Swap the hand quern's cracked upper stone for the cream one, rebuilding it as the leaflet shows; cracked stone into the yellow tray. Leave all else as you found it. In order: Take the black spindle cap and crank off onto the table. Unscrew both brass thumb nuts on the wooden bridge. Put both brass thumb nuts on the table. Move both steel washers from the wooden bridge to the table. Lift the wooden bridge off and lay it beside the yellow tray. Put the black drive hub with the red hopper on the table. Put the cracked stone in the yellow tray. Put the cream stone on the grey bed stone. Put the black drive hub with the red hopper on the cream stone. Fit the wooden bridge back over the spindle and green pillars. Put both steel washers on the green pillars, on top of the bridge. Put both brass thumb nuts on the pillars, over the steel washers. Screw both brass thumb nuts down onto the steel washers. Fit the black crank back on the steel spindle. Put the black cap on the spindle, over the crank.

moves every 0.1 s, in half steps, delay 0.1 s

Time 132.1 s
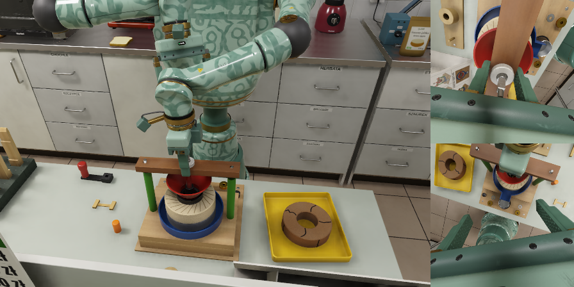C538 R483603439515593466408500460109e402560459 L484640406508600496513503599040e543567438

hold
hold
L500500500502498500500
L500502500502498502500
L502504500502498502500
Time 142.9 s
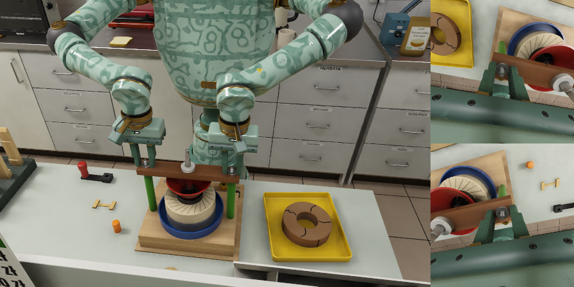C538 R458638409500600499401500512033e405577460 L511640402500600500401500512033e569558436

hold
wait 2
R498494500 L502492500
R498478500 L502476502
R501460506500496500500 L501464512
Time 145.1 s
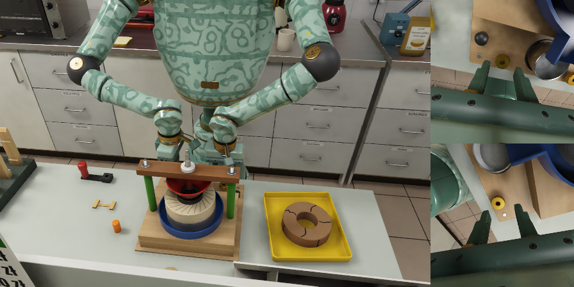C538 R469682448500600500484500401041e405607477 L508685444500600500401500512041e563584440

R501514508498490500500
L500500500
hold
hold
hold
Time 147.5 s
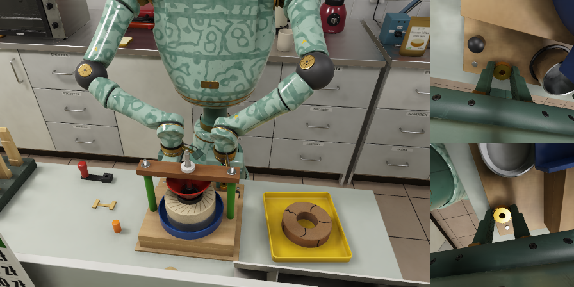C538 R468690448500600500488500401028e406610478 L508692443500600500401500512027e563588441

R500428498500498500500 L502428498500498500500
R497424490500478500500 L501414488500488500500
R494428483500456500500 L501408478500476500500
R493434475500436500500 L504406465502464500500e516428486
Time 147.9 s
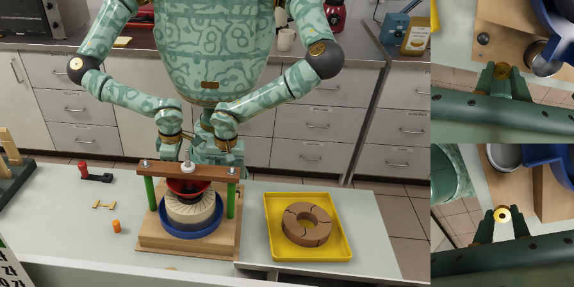C538 R468676447500600500499500400028e402603475 L508676441499600499400499506027e567577438

R490438471500422500500 L505406455502456500500e517426490
R490438467502414500500 L504406449500452500500e515428494
R490438465502412500500 L504406449500452500500
R488440465500412500500 L505408445500450500500
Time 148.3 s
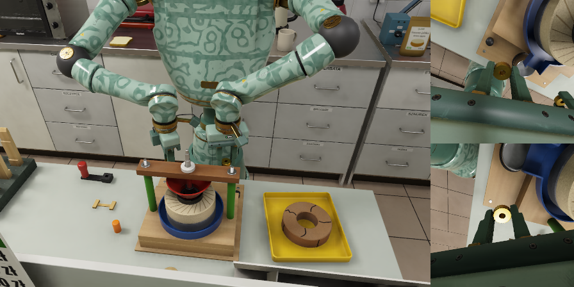C538 R466663440500600500554500416028e400594470 L509656432500600499403499474027e571561437

R488442467498412500500 L505412441500450500500
R488442465500412500500 L506416435500450500500
R488442463500412502500 L506420431500452500500
R489442463500412500500 L505426425500452500500
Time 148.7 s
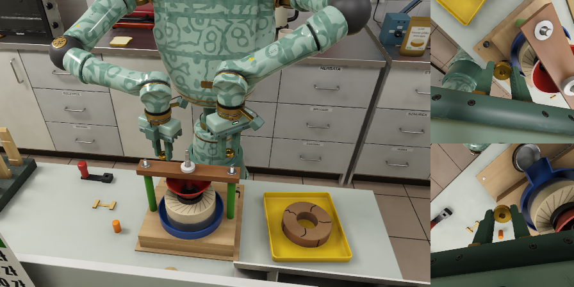C538 R463650433500600500594500465028e399587467 L510638418500600500419499441027e572549437

R489442463500412500500e503482490 L505434427500454500500
R487444459500412500500 L505448441500464500500
R489448459500410500500 L503464459500476500500
R489448457498410500500 L502482480
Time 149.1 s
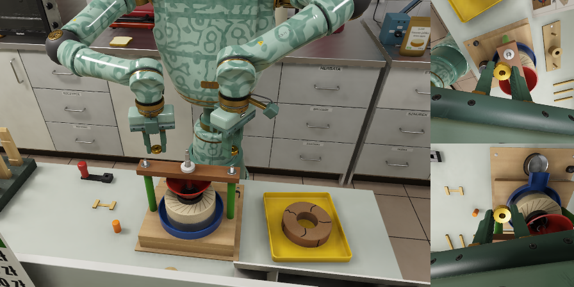C538 R461639425500600500596500529028e400583465 L511626404500600500440500420027e570544438

R489448455498412500500 L501494494
R489450455500412500500
R491452455500414502500
R491458459500424502500 L500498502500498500500
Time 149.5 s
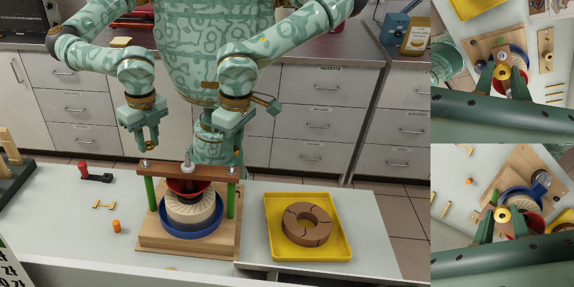C538 R458628415500600500558500581028e404580462 L511624402500600500442500418027e569544438

R492468467500440500500
R496480482500466500500 L500498502500500500500
R500492496498488500500
hold
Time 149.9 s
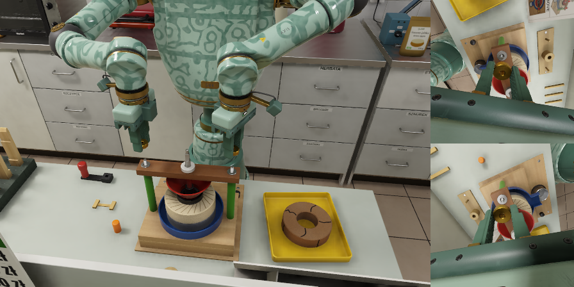C538 R457622409500600500526500597028e406578460 L511624402500600500443500418027e569544438

R500500502
R500502502 L500500502500498500500
R500514502500496500500 L500508500500488500500
R500528502500492500500 L500516500500476500500
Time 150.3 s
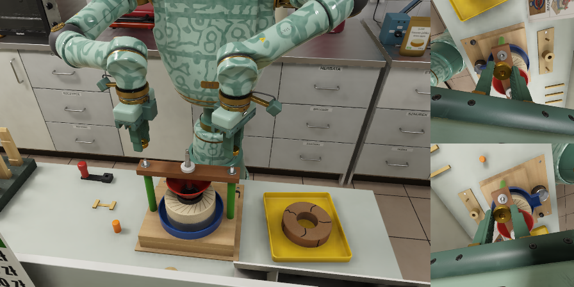C538 R457623409500600500525500597028e406580460 L511624402500600500444500417027e569544438

R500536502500488500500 L502520502500468500500
R500536502500488500500 L502522502500464500500
R500526502 L500524502500464500500
R500516502500498500500 L500524502500466500500
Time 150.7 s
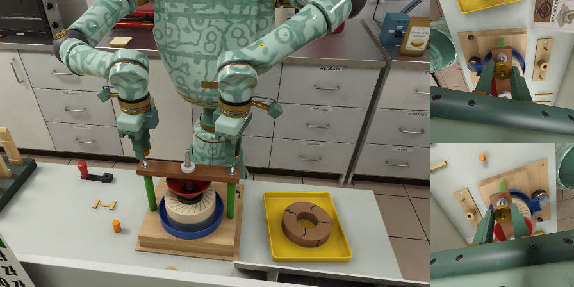C538 R457630409500600500518500598028e407584461 L512629402500600500462500407027e568545437

R500510502 L500518502500474500500
R500508502 L500512500500484500500
R500508502 L500510500
R498510502 L500510502
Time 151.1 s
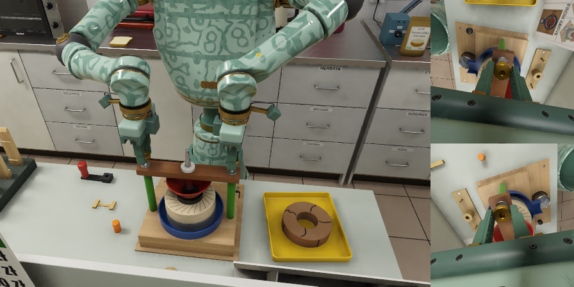C538 R457633409500600500517500598028e407586462 L512633402500600500482500402027e566547437

R498512502 L500510502
R500512502 L500512502
L500512502
L500512502
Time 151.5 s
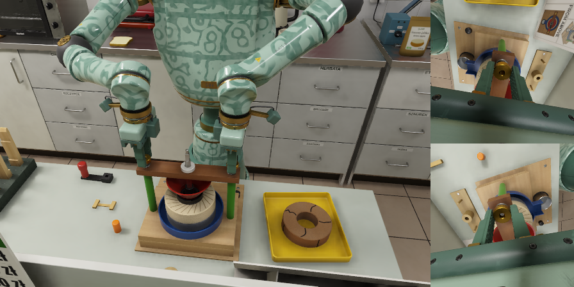C538 R457635409500600500517500598028e407587463 L512636403500600500482500402027e566548437

hold
hold
R498502502500546500500 L500502500500544500500
R498502502500592500500 L500502500500592500500
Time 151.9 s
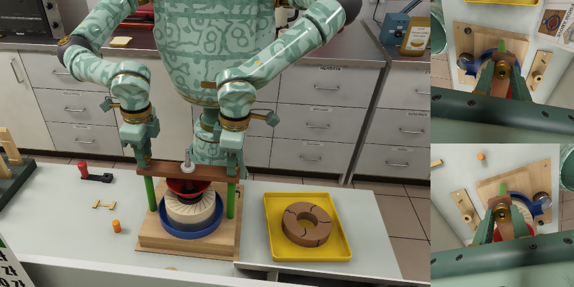C538 R457635409500600500521500598028e407587462 L512637403500600500478500402027e567550437

R498502502500612500500 L500502500500612500500
R500502502500616500500 L502502500498614498500e512526499
R500502502500616500500 L502502500498616498500
R500502502500616500500 L502502500498616500500
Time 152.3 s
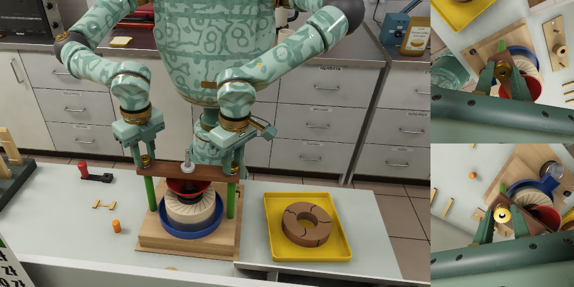C538 R457635409500600500585500553028e406583461 L512637403500600500415500448027e569555436

R500502502500614500500 L502502500498614500500
R498502502500614500500 L502502500498614498500
R498502502500616500500 L502502502498616498500
R498502502500616500500 L502502502498616500500e504520500
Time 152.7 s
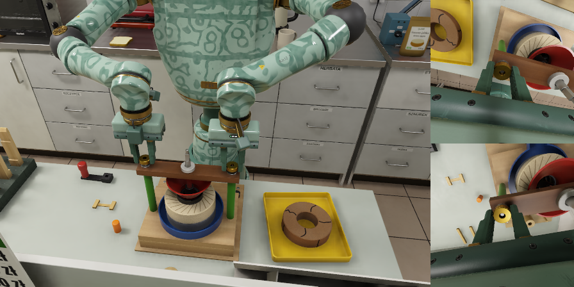C538 R457635409500600500596500472028e405579461 L511637403500600500404500528027e571561437

R498502502500614500500 L502502500498616500500
R500502502498614500500 L502502500498614500500
R500502502498616500500 L502502500498614500500
R500502502498616500500 L504502500498614500500
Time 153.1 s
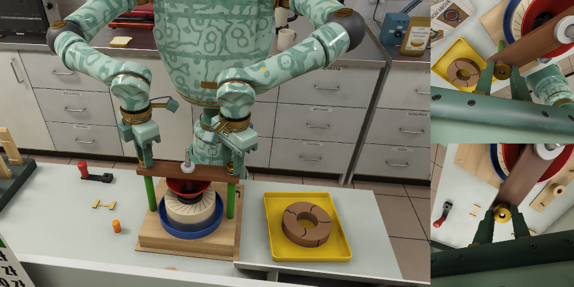C538 R457635409500600500544500410028e405575460 L511637403500600501457499590027e572565437

R500502502498614500500 L504502500496616500500
R500502502498614500500 L504502500496616500500
R500502502498614500500 L504502500496614500500
R500502502498614500500 L504502500496614500500
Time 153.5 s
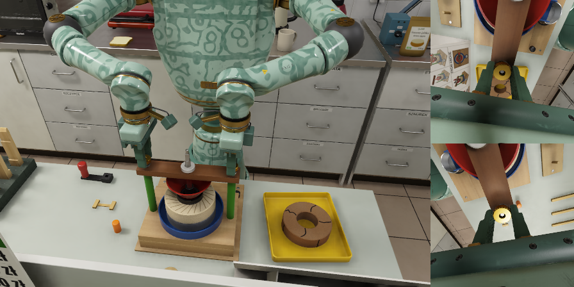C538 R457635409500600500463500407028e405571459 L511637403500600501538499592027e573570438

R500502502498616500500 L504502500496616500500
R500502502498616500500 L504502500496616502500
R500502502498614500500 L504502500498614502500e504514503
R500502502500614500500 L504502500498614502500
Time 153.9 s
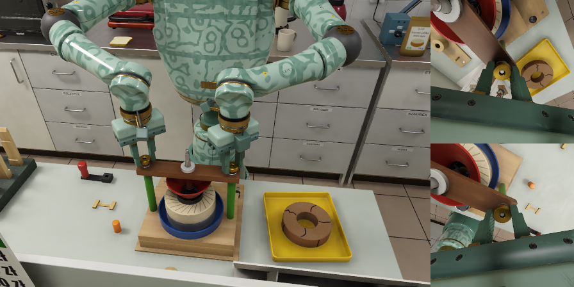C538 R457635409500600500406500466028e405567458 L511637403501600501594499534027e573574438

R500502502500614500500 L502502500498616502500
R500502502500614500500 L502502500498616502500
R500502502500614500500 L502502500498614502500
R502502504500614500500 L502502500498614502500
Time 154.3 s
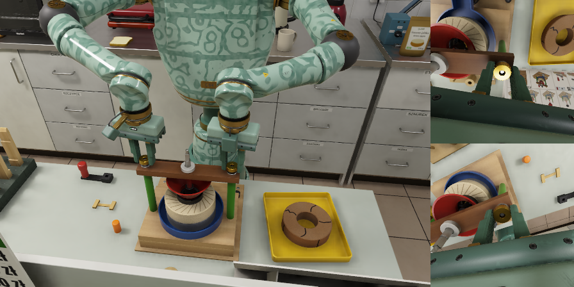C538 R457635409500600500412500547028e405563458 L511637403501600500588499453027e573578439

R502502504500614500500 L502502500500616502500
R502502504500606500500 L502502500500608502500
R502502502500568500500 L502502500500568502500
L502502500500528502500
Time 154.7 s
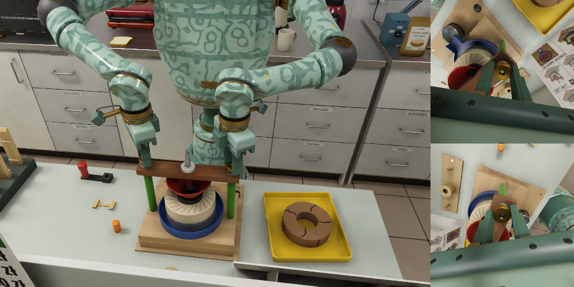C538 R457636409500600500470500595028e406559457 L511637403501600500530500405027e573581440

R502502502500504500500
hold
R502504502500500500512 L502502500500500502513
hold
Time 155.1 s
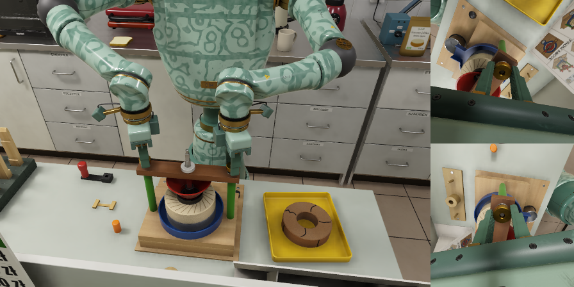C538 R457636409500600500475500597028e407559457 L511637403501600500525500403027e573581440

R502502502
R500498502500498500500
R498498502500490500500 L500498502500492500500
R500498502500454500500 L500500502500454500500
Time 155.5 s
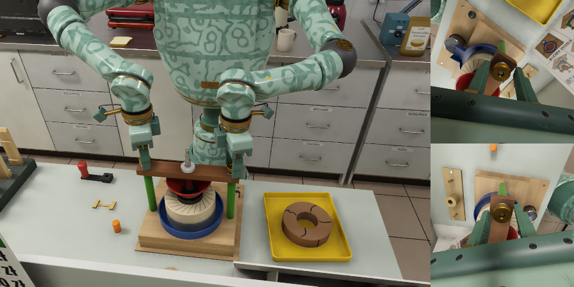C538 R457636409500600500474500597040e406559457 L512638403500600500525500403040e573582440

R500498500500412500500 L500500500500412500500
R500498500500390500500 L500498500500390500500
R500498500500386500500 L500498500500386500500
R500500502500386500500 L500498502502386500500
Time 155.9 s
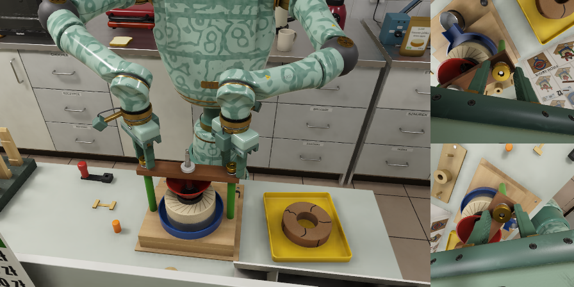C538 R457636409500600500422500562040e405563458 L512638402500600500578500437040e573578439

R500500502500388500500 L500498502502386502500
R500500500500386500500 L500498500500386500500
R500498500500386500500 L500500500500386500500
R498498500498386500500 L498498502500386500500e499474494
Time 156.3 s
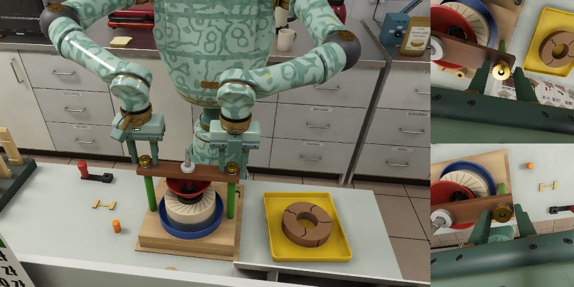C538 R457636409500600500401500484040e405568459 L512638402500600500599500516040e573575439

R498500502498386500500 L500498502502386500500
R500500502500386502500 L500498502502388500500
R502498500500386502500 L500498500500388500500
R502498500500386500500 L500498500500386500500
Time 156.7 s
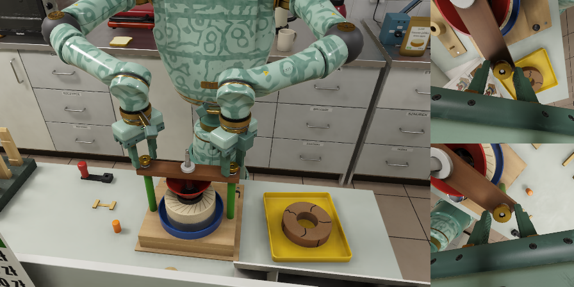C538 R457636409500600500446500416040e405573459 L512638403500600500555500584040e573570438

R500498502500388500500 L500498502500386502500
R498500502500388500500 L500498502500386502500
R500500500500386500500 L500498500500386500500
R500500502500386500500 L500498500502386500500
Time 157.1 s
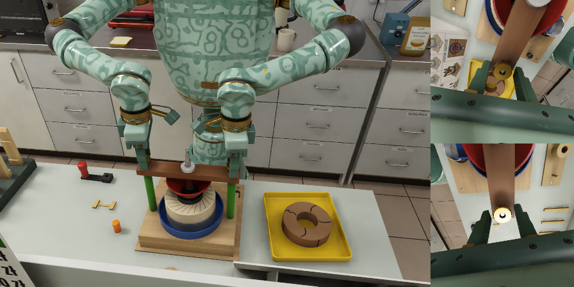C538 R457636409500600500526500403040e405577460 L512637403500600500474500597040e573566437

R500498502498386500500 L500498502502386502500
R498498500498386500500 L500498502500388502500e496470498
R500498500500386502500 L500498502500388500500
R500500502500388502500 L500498500502386500500
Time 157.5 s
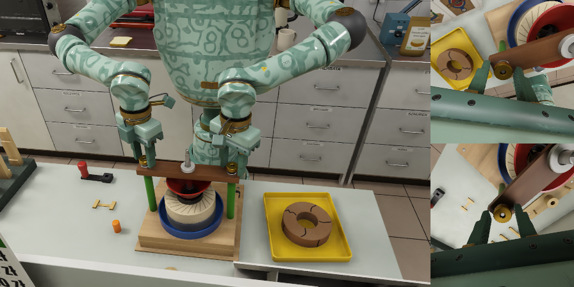C538 R457635409500600500589500455040e405580461 L512637402500600499411500546040e571560437

R500500502500388500500 L500500500502386500500
R500500500500386500500 L500498502500386500500
R500498500500386500500 L498498502500386500500
R500498502500386500500 L500498502500386502500
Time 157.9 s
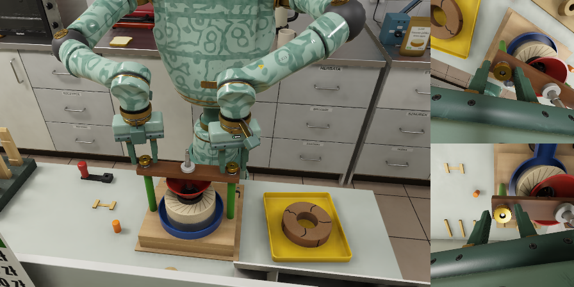C538 R457636409500600500593500536040e406584462 L512637402501600500406501465040e569555436

R500498502500386500500 L500498500500388502500
R500500502500386500500 L500498502500388500500
R500498500500394500500 L500498502500394500500e484470502
R500500502500432500500 L498498500500432500500
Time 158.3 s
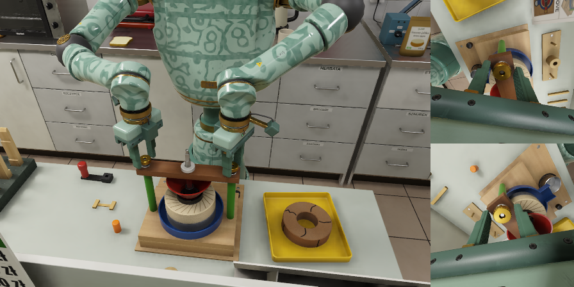C538 R457635409500600500537500593040e407588463 L512637403500600500462500407040e566550437

L500498500500474500500
R500498500 L500500502
R500498500500500502460 L502500502500500500460
L500500502
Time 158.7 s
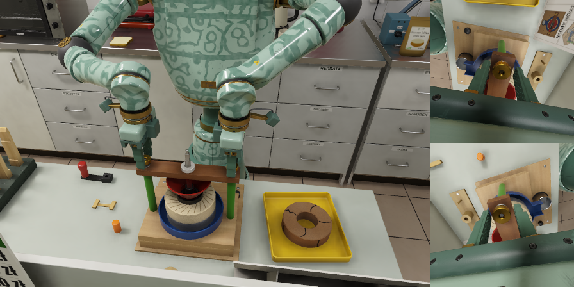C538 R457635409500600500517500598040e408588463 L512637402501600500482500402040e566549437

hold
hold
hold
hold
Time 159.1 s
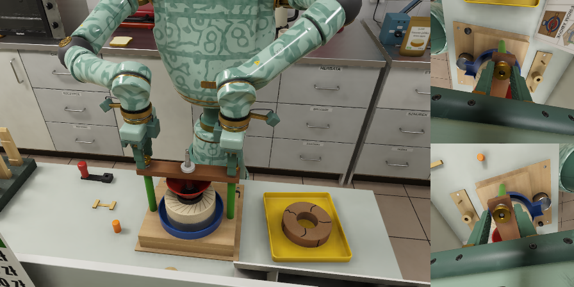C538 R457635409499600500517500599028e408588463 L512637403501600500482500402027e566549437

hold
hold
R500500502500508498500 L500498500500508500500
R500500502500546498500 L500500500500548500500
R500500502500588498500 L500500500500590500500
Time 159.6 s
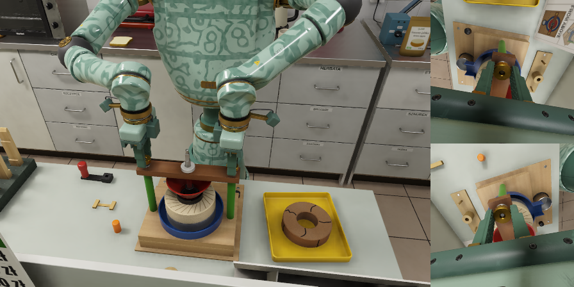C538 R457635409500600500523500597028e407587463 L512637403501600500476500403027e566550437

R500500502500610498500 L500500500500610500500
R500500502500614500500 L500500502500612500500
R500500500498614500500 L500500502498612500500
R500500500498614500500 L500498502498614500500e512520501
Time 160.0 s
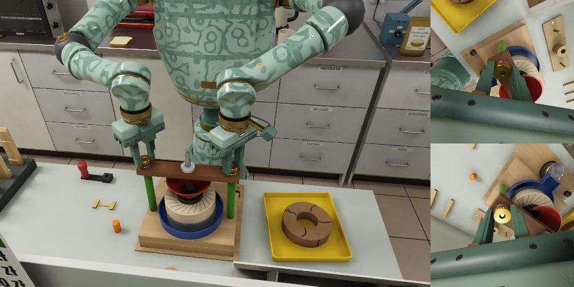C538 R457635409500600501579500561028e407585462 L512637402500600500420500440027e569555436

R500500500498614500500 L500498502498614500500
R500500500498614500500 L500498502498614500500
R500500500498614500500 L502498502498614500500
R498500500498614500500 L502498502498614500500
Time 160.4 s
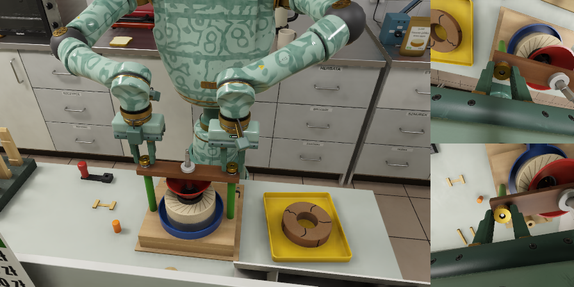C538 R457635410500600501596500472028e405580461 L511637402500600500404500529027e571561437

R498500500498614500500 L502498502498614500500
R498500500498614500500 L504498502498614500500
R498500500498614502500 L504498502498614500500
R498500500498614502500 L504500502498614500500
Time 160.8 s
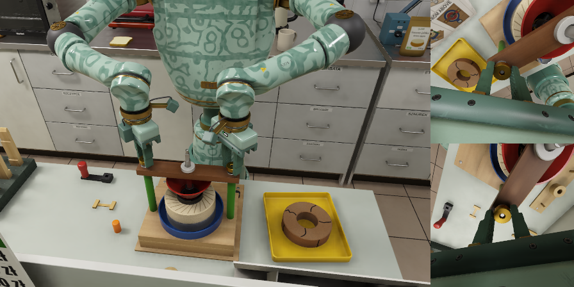C538 R458635409501600501544500410028e405576460 L511637403500600500457500590027e573566437

R498500500498614502500 L504500502498614500500e506514503
R498500502498614502500 L504500500498614500500
R498500502498614502500 L504500500498614500500
R498500502500614502500 L506500499498614500500
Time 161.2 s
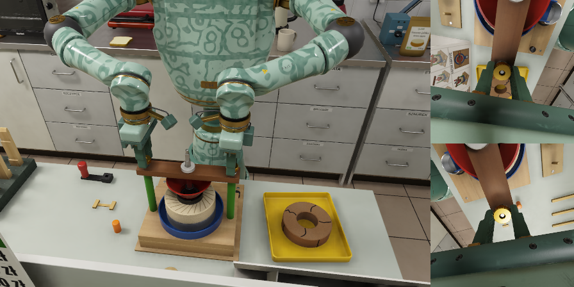C538 R458636409501600500462500407028e405572459 L511637403500600501539499592027e573570438

R498500502500614502500 L506500499498612500500
R498500504500614502500 L504500498496612500500
R498500504500612502500 L504500498496614500500
R500500504500612502500 L504500498496614500500
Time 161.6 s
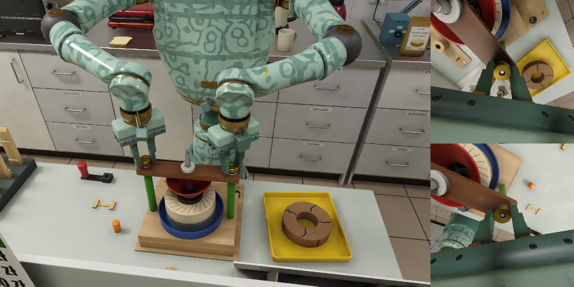C538 R457636409501600500406500466028e405568459 L511637403500600501594499534027e573574438

R500500504500614500500 L504500498496614500500
R500500504502614500500 L504500498496612502500
R502500504502614500500 L502500498498614502500
R502500504502614500500 L502500498498614502500
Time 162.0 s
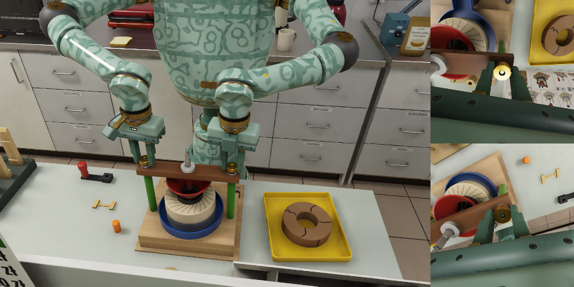C538 R457636409500600500407500538028e405565458 L511637403501600501592499462027e573578439

R502500504502614500500 L502500498498614502500
R502500504500604500500e506470497 L502500498498606502500
R504500503500566500500 L502500498498568502500
R504498503502526500500
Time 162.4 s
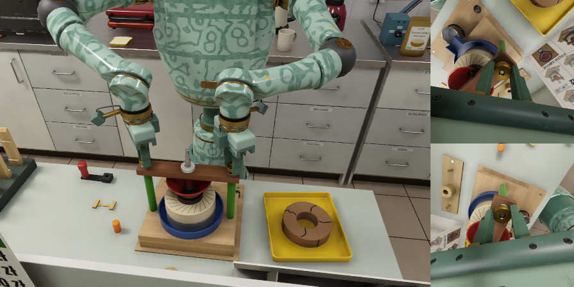C538 R457636409500600500470500595028e407558457 L512637403501600500529500404027e572582440

hold
hold
R504498503500498500512 L500500500500500502513
hold
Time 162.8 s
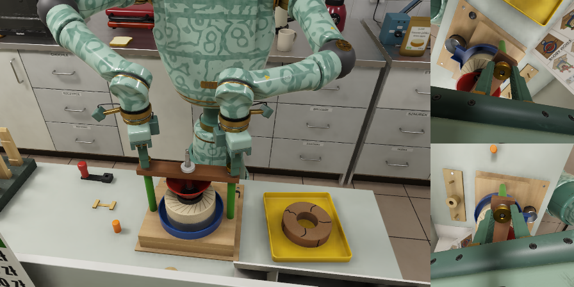C538 R457636409499600500475500597028e407558457 L512637403501600500525500403030e573582440

hold
L500498500
R498500500502492498500 L500498500498492500500
R500500500502454500500 L500498500500452500500
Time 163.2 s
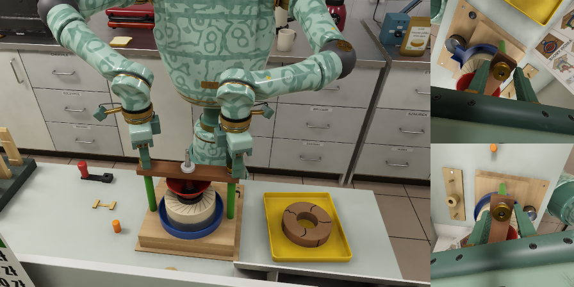C538 R457636409500600500474500597040e407558457 L512637402500600500525500403040e573582440

R500500502500412500500 L500498502500410500500
R500498502498390500500 L500498502500390500500
R498500502500386500500 L500500502500388500500e503476494
R500500500500386500500 L498498500500386502500
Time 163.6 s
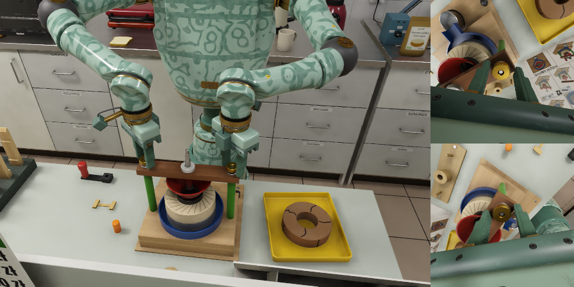C538 R457636409500600500422500562040e405563458 L512637403500600500578500437040e573578439

R500500500500386500500 L500500500502386502500
R500500500500386500500 L500500502502386502500
R500500502500386502500 L500498502500386500500
R500498502500388502500 L500498502500386500500
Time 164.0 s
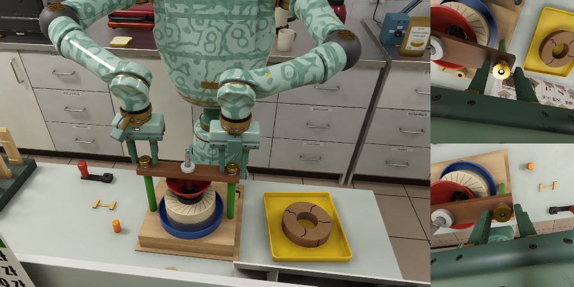C538 R457636409500600500400500494040e405567458 L512638402499600500600500505040e574575439

R500498502500386500500 L500498500502386500500
R500500500500386500500 L500498500502388500500
R498500500500386500500 L500498502500388500500
R500500500500386500500 L500500502500386500500
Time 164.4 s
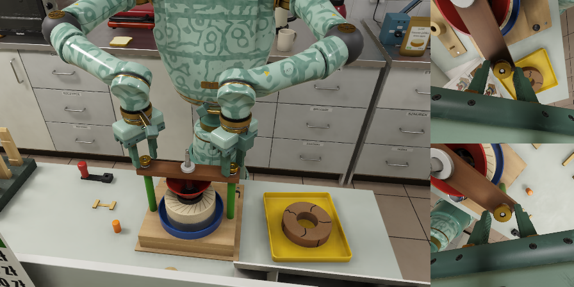C538 R457636409500600500446500416040e404573459 L512637402500600500555500583040e573570438

R500500502500386500500 L500500502500386500500
R500500502500386500500 L498498500502386502500
R500498500500388500500 L500498500502386502500e496472497
R500500500500388500500 L500500502500386500500
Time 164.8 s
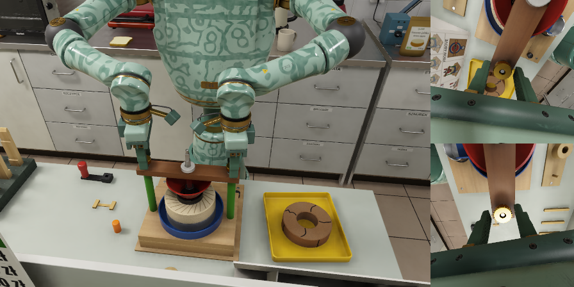C538 R457636409500600500526500404040e405577460 L512637402500600500474500597040e573566437

R500498502498386500500 L500498502500386500500
R500500502498386500500 L500498502500386500500
R500498500500386500500 L500498500500388502500
R500500500500386500500 L498498500500388502500
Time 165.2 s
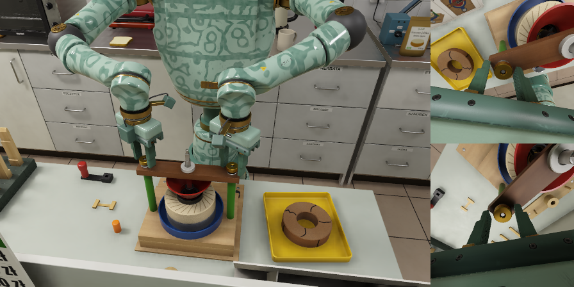C538 R457636409500600500584500446040e405580461 L512638403500600500416501555040e572562437

R500500502500386500500 L500500502502386502500
R500500502500386502500 L500498502502386500500
R500498500500386502500 L500498502500386500500
R500500502500386500500 L500498500500386500500e486470500
